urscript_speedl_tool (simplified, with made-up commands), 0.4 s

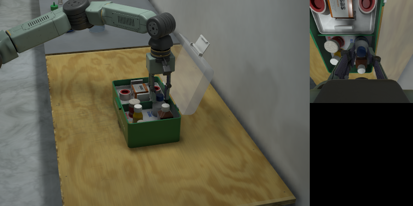R 33 760 1324, 1 100 0, 97 -1 25, 33. Base. Camera 883, 1 51 86, 100 -2 0

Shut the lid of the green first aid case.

speedl(in_tool([0.028, 0.007, -0.166, -0.05, 0.02, 0.00]), a=5)
rq_move(133)
set_base([0.000, 0.000, 0.000])
